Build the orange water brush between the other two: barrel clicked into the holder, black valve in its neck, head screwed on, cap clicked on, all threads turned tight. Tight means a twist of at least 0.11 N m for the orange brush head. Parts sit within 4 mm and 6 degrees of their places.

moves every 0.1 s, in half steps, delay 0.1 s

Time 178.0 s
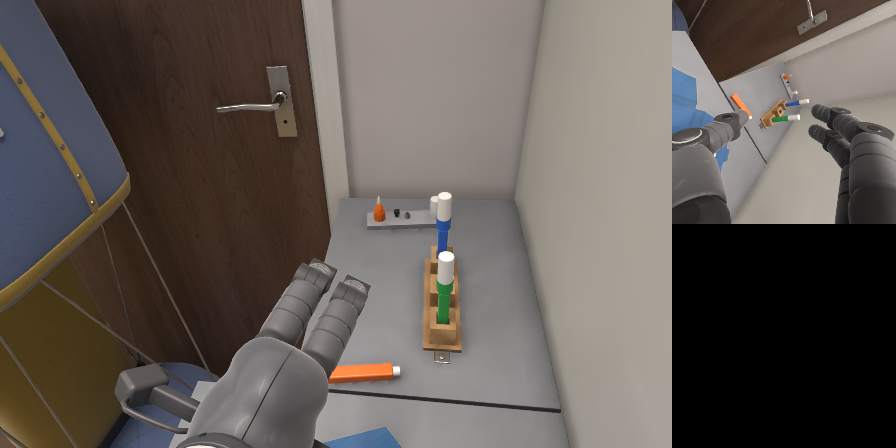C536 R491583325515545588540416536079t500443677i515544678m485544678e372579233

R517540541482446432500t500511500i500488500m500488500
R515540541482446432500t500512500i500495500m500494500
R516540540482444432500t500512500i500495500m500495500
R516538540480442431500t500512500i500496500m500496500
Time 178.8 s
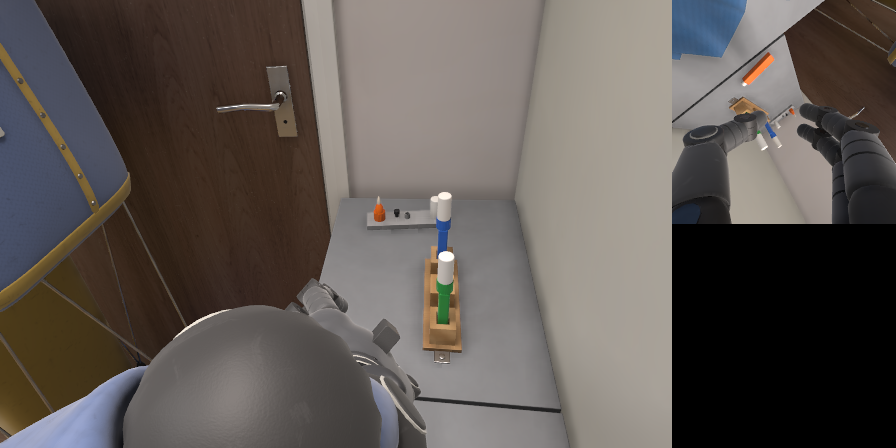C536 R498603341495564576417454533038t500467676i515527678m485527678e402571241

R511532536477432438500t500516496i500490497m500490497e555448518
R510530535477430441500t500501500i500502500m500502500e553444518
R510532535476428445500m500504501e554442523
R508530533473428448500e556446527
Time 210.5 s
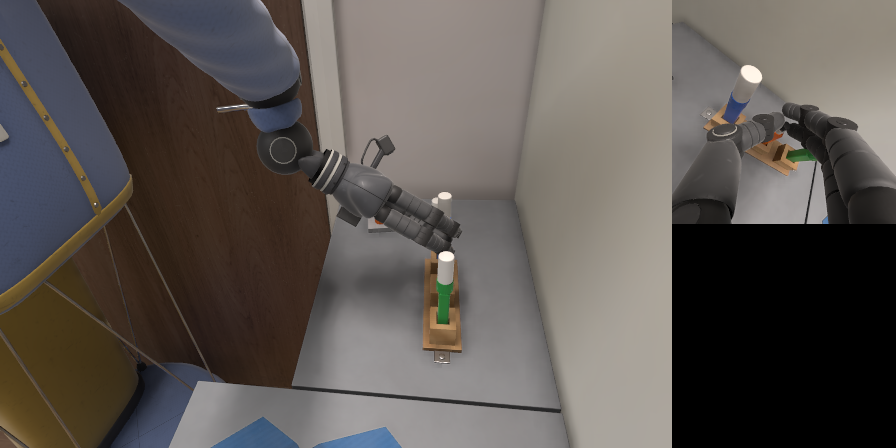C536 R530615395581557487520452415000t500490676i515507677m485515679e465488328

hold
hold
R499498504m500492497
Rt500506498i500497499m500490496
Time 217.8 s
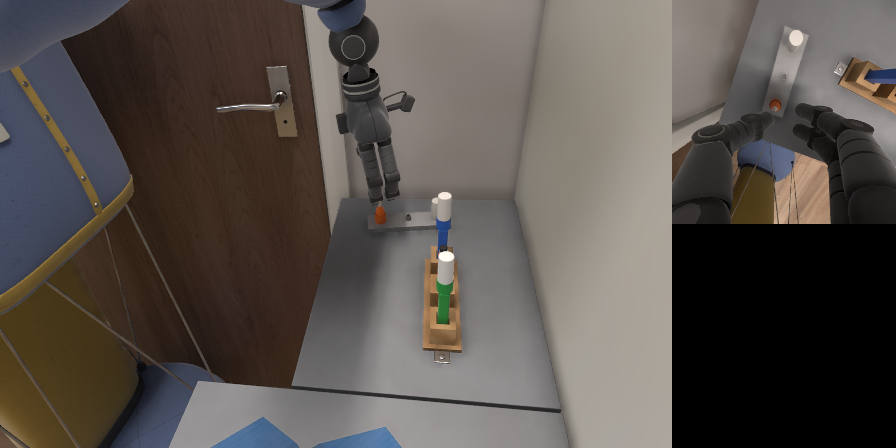C536 R509622444507600499523497403026t500475676i515523678m485523678e473498345

R499508523502500510500
R499506507
R497504503502500501500
hold
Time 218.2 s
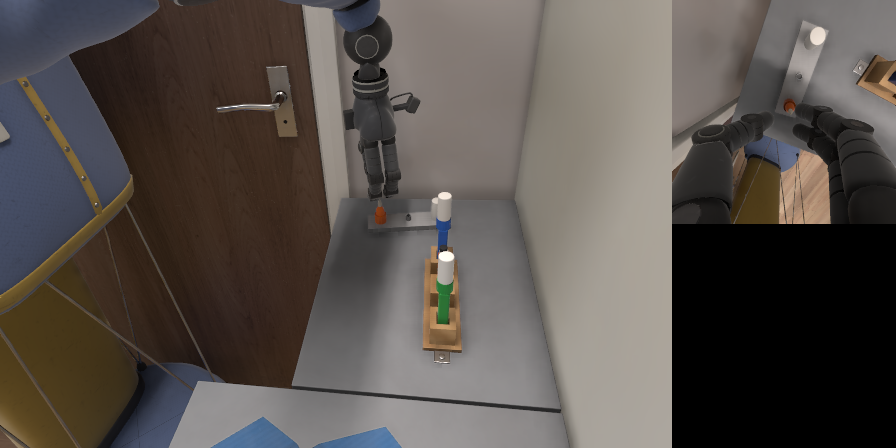C536 R509624449500600500523500403026t500475676i515523678m485523678e475503350

R499500502500500500500
hold
hold
hold
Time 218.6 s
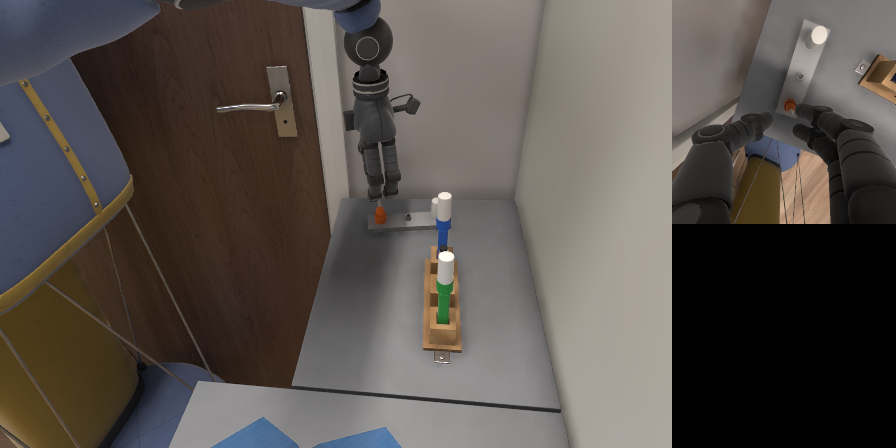C536 R509625449500600500523500403026t500475676i515523678m485523678e475503350

hold
hold
R498500499
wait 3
R498502499
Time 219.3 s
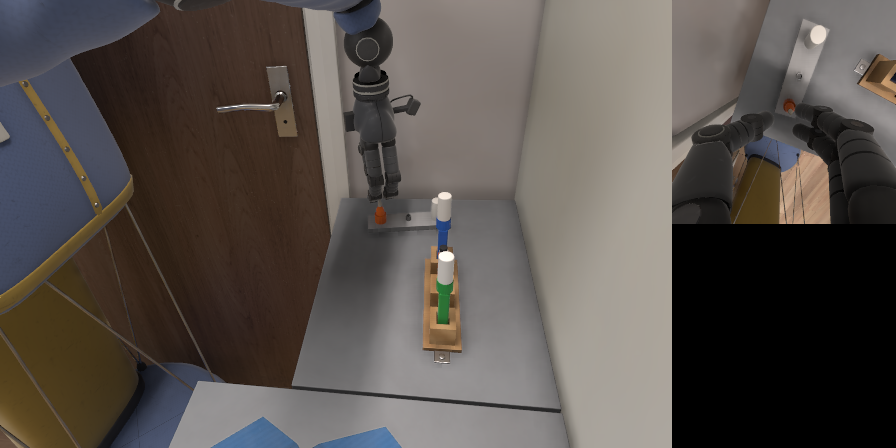C536 R509625449500600500523500403026t500475676i515523678m485523678e475503350

R501508496
R502516491
R502524491
R502530494
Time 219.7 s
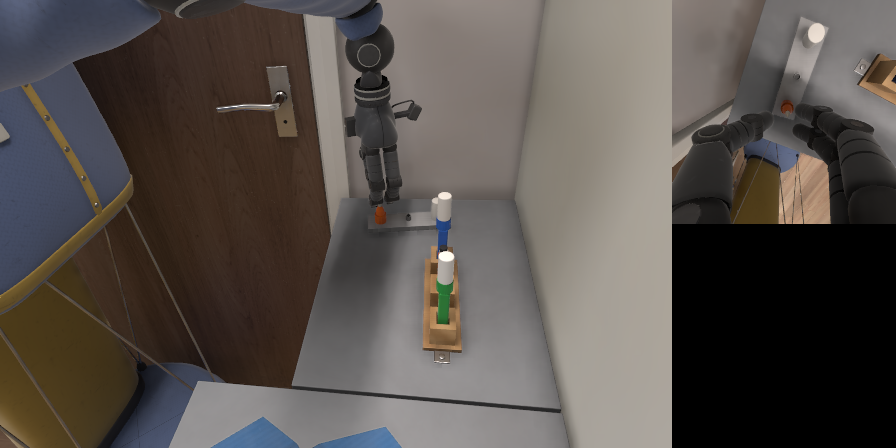C536 R509627447500600500523500403026t500475676i515523678m485523678e476504349

R501534498
R499534502
R499532502
R499524502
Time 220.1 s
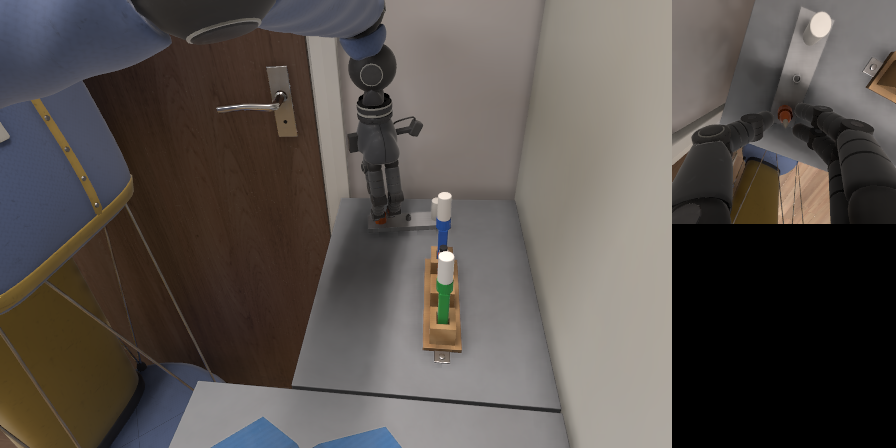C536 R510636447500600500523500403026t500475676i515523678m485523678e477510349

R497520500
R497512500
hold
R499500502
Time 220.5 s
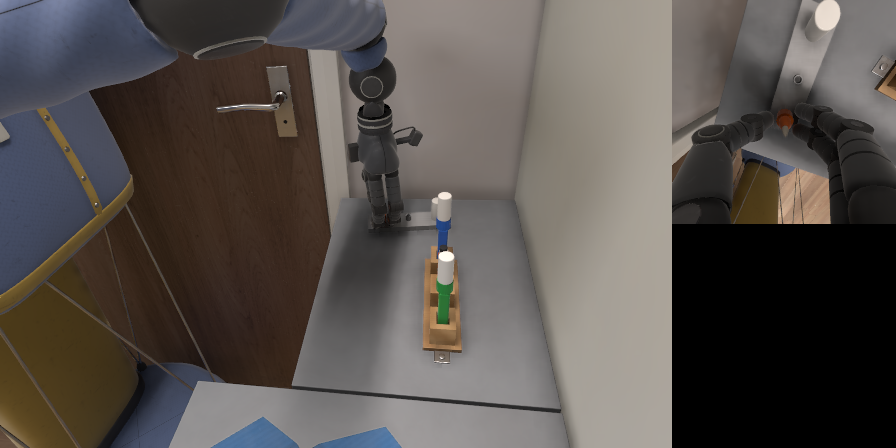C536 R509639447500600500523500403026t500475676i515523678m485523678e478512349

hold
R499498502
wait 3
Rt500504500i500496500m500495500
R500496503
Rt500504500m500495500
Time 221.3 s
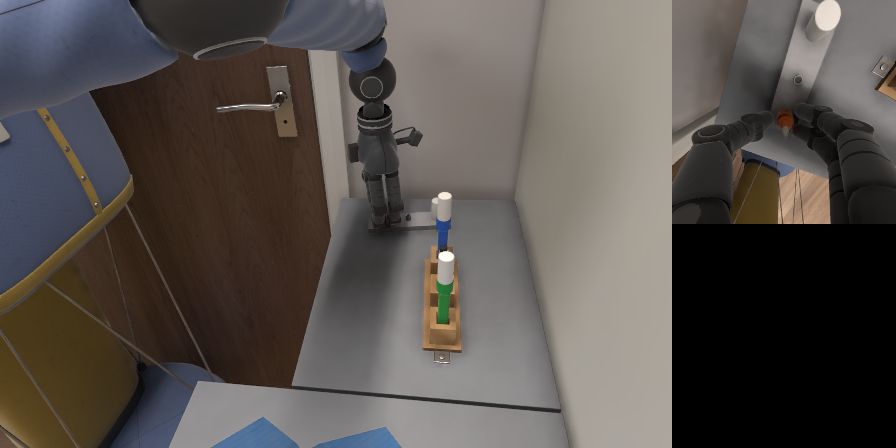C536 R509639447500600500523500403022t500477676i515522678m485521678e478512350

R497498503t500504500i500496500m500495500
Rt500504500i500496500m500495500
Rt500504501m500495500
Rt500499500i500496500m500500499
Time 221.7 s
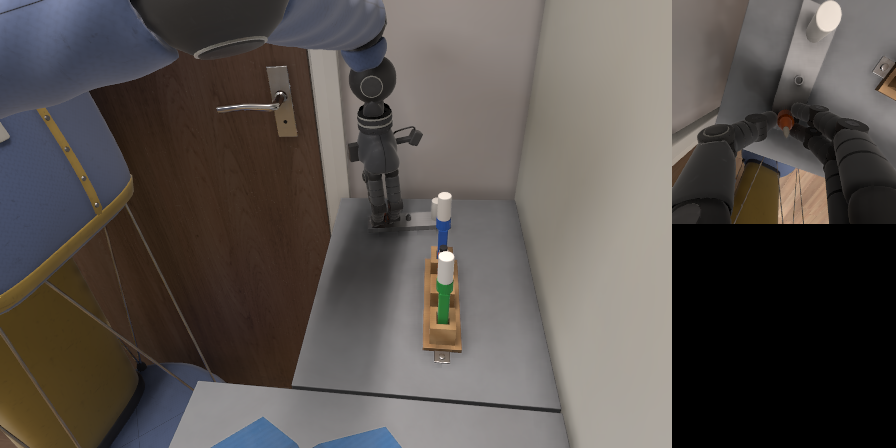C536 R509639447500600500523500403014t500481677i515517678m485517679e478512350

Ri500496500m500500499
Ri500496500
Rt500502499i500501500
Rt500507498i500498499m500495499
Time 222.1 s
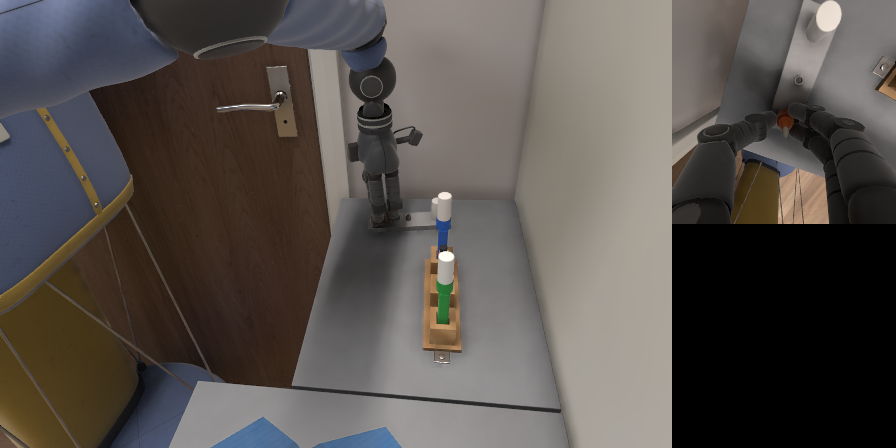C536 R509639447500600500523500403014t500479677i515514678m485517678e478512350

Rt500511497i500496498m500493498
Rt500510497i500494498m500492498
Ri500493497m500492497
Rm500491497
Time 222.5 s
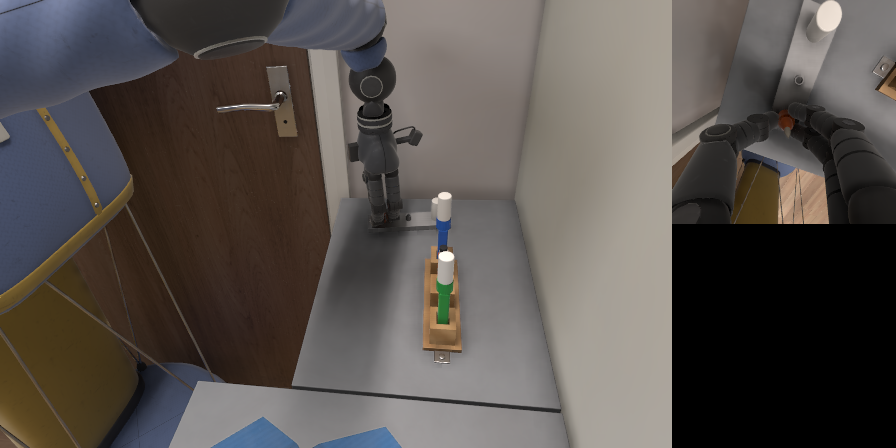C536 R509639447500600500523500403010t500483676i515514678m485516678e478512350

hold
Ri500494498
hold
hold
R499488502
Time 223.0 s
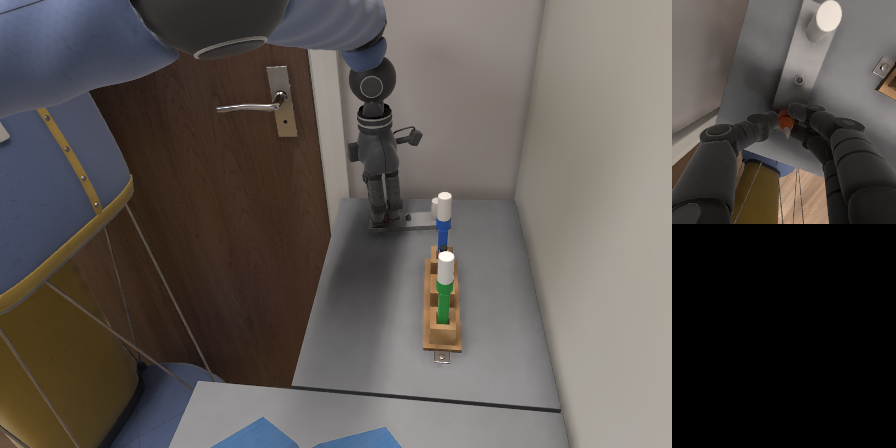C536 R509639447500600500523500403010t500483676i515514677m485516678e478512350

R498478499499502502500e496482502
R500460484499512502500e492472488
R501444464499522502500e489472467
R508432436497534503500e482458448
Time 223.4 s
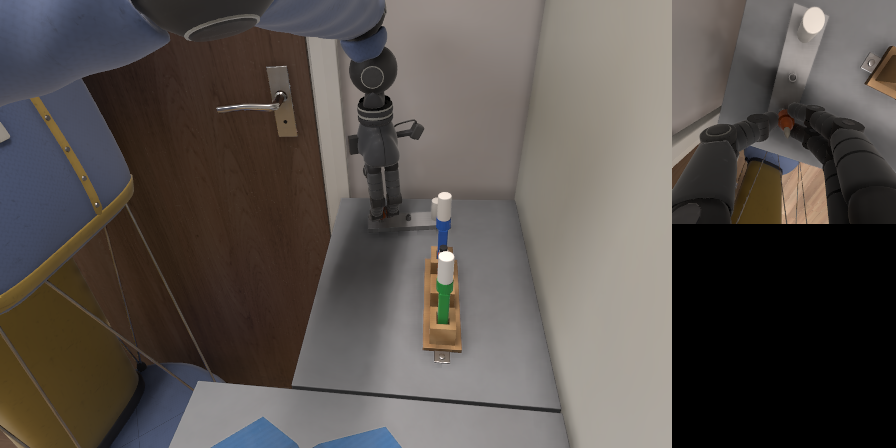C536 R510631443500600500515500401010t500483676i515514677m485516678e476507346

R513430414497542503500t500509497e473436443
R518432405496548502500t500510496i500492497m500490496e465428439
R522434403496548502500t500512495i500491497m500489496e461428444
R526440404497548503500e464446440
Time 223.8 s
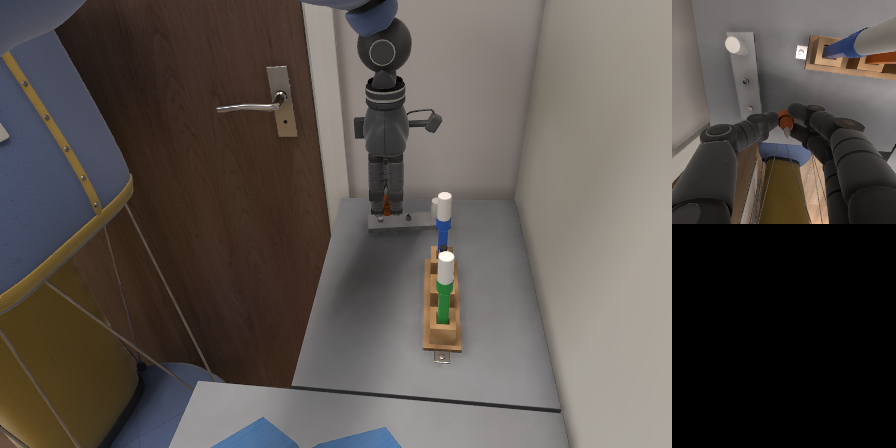C536 R514618424498600498482498402010t500483676i515513677m485516678e469492334

R534440405497550500500m500488496e471470436
R539448407498552499500e470470443
R545454413500552497500e468462457
R544466430500544497500e478476468
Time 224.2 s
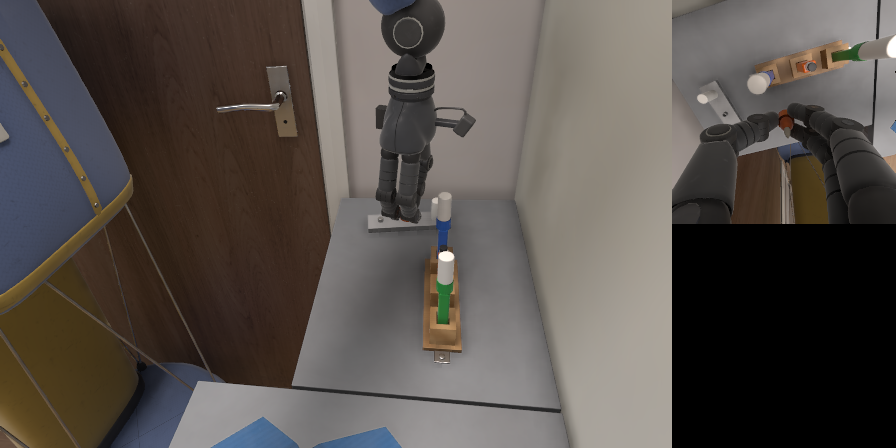C536 R522607404497600499447498415009t500483676i515513677m485516678e461483321

R537482450498536496500
R526496472500524497500
R516504487500514497500
R505506497500508497500
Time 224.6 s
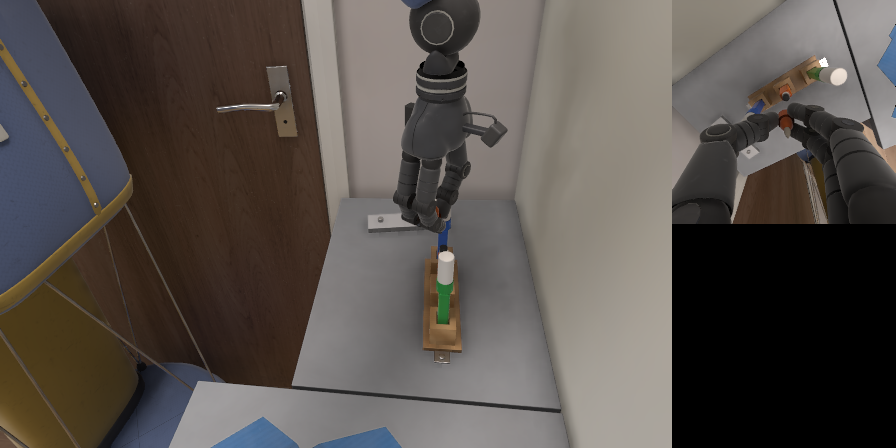C536 R529605396499600500431499427009t500483676i515513677m485516678e460484317

R502504501
hold
hold
hold
R497498503500502500500
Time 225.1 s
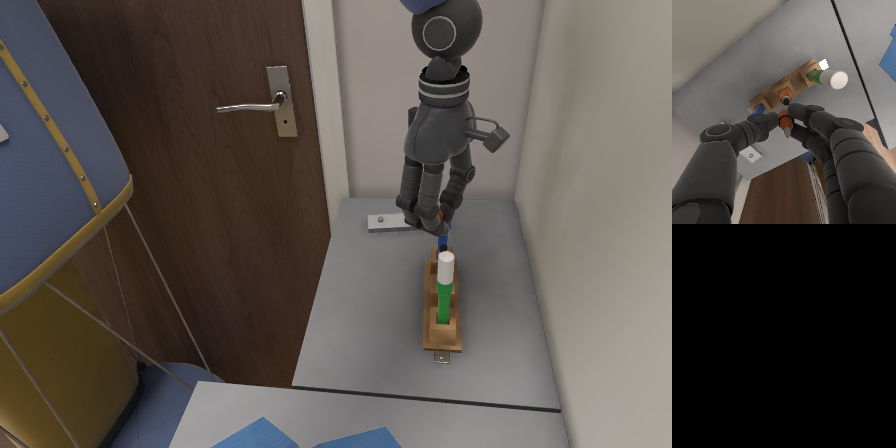C536 R529606396500600500430499428009t500483676i515513677m485516678e460485317

hold
R499498502
R499498502
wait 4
R499498504
hold
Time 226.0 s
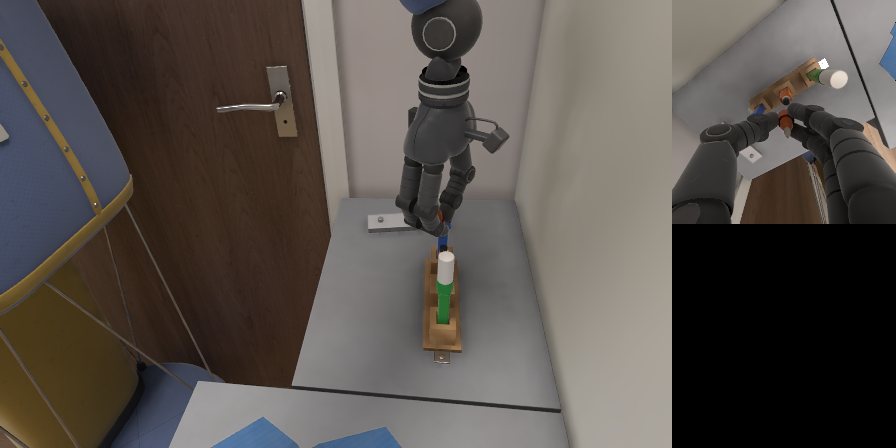C536 R529606396500600500430499429009t500483676i515513677m485516678e460485317

hold
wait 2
R500500500
R501502498
R503504500499500502500
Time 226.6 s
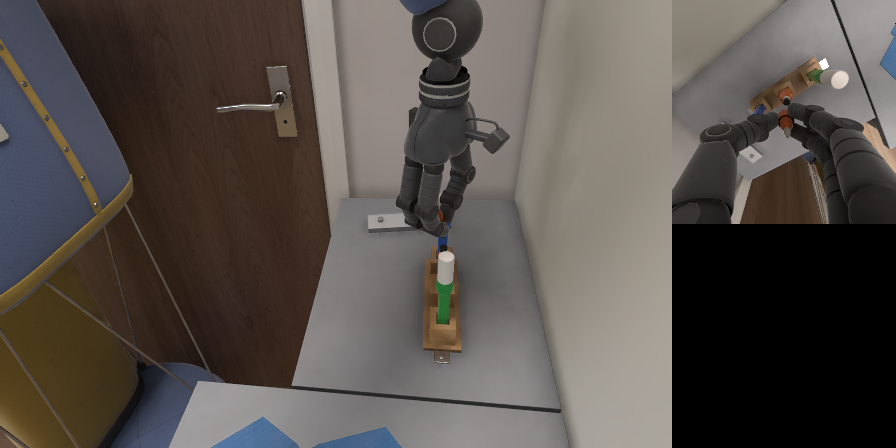C536 R529607396500600500430499429009t500483676i515513677m485516678e460485317

R503506500
R504506498497500500500
R504506498497500500500
R504506498
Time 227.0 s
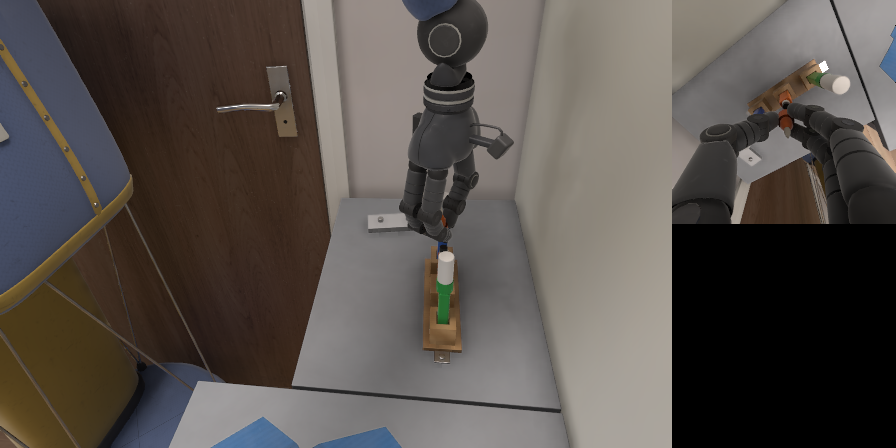C536 R530608395499600498430498429009t500483676i515513677m485516678e461486318

R504506498499500502500
R504506498497500503500
R503506500
R503506500m500488495
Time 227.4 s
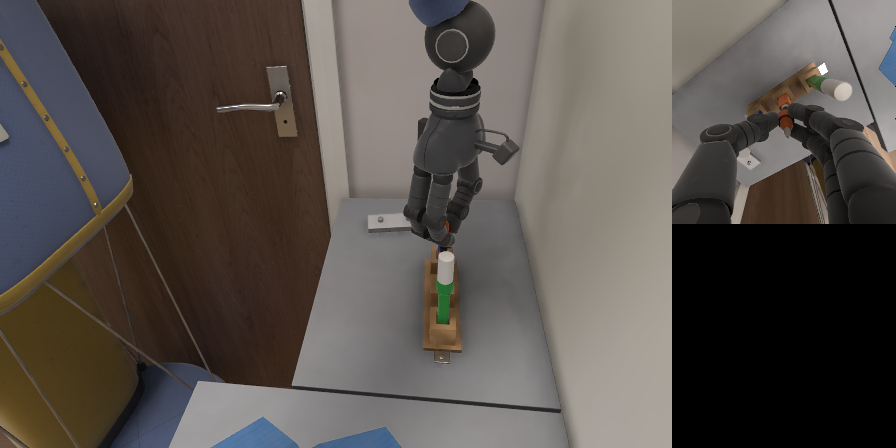C536 R531610394497600497430496429009t500483676i515513677m485516678e462487320

R503504497
R501504498
R499504502
R496504505
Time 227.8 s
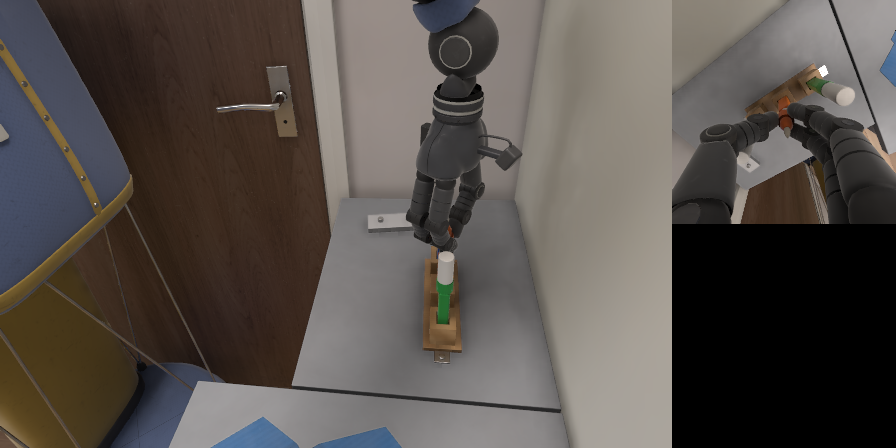C536 R532612393497600497430496429009t500483676i515513677m485515678e463488319

R496506505
R499506502
R500506500
R499506502
